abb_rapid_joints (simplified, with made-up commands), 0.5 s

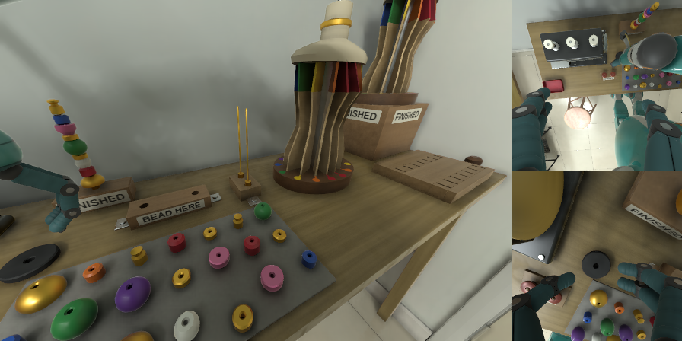R joints 118 2 -92 63 -81 74 -42, 419 200 800, 0 0 -100, 60 -80 0, 56, tips 0 -37 134, 12 36 136, -12 36 136. L joints 109 101 -44 119 -55 114 -34, 339 321 1127, 1 0 -100, 0 -100 0, 126, tips 0 75 145, 12 -74 147, -12 -74 147. Torso joints 413. Base. Head -19 27. Camera 186 -30 972, 84 -29 -45, -32 -95 0
T_ROB_R: MoveAbsJ [118.2,1.9,-91.8,63.1,-81.3,73.8,-42.4], v10, fine, tool0;
T_ROB_R: g_MoveTo 55.8;
T_ROB_R: Set_thumb [0.0,-37.2,134.4];
T_ROB_R: Set_index [11.5,35.7,135.9];
T_ROB_R: Set_middle [-11.5,35.7,136.1];
T_ROB_L: MoveAbsJ [109.4,100.8,-43.9,119.0,-54.6,114.0,-34.1], v10, fine, tool0;
T_ROB_L: g_MoveTo 126.1;
T_ROB_L: Set_thumb [0.0,75.1,145.4];
T_ROB_L: Set_index [11.5,-74.1,146.5];
T_ROB_L: Set_middle [-11.5,-74.1,146.5];
Set_torso [413.0];
Set_base [0.0,0.0,0.0];
Set_head [-18.9,27.0];

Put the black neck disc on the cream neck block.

T_ROB_R: MoveAbsJ [115.2,-0.2,-93.8,60.4,-83.0,71.5,-43.1], v80, fine, tool0;
T_ROB_R: g_MoveTo 55.2;
T_ROB_R: Set_thumb [0.0,-37.3,134.3];
T_ROB_R: Set_index [11.5,35.6,136.0];
T_ROB_R: Set_middle [-11.5,35.6,136.2];
Set_base [0.0,-0.2,0.0];
Set_head [-18.8,26.9];
